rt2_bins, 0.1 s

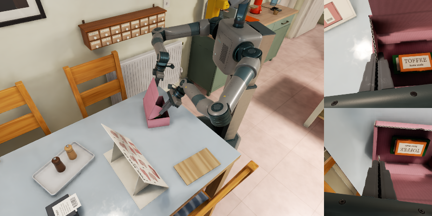R 590 -18 172, 22 0 -98, 10 99 2, 2. L 594 189 134, 62 -1 -79, 2 -100 3, 2. Base. Camera 834 1105 1100, -19 -69 -70, -97 24 2

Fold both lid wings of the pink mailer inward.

0 126 127 126 127 121 130 255 127 129 126 129 121 125 255 128 128 128
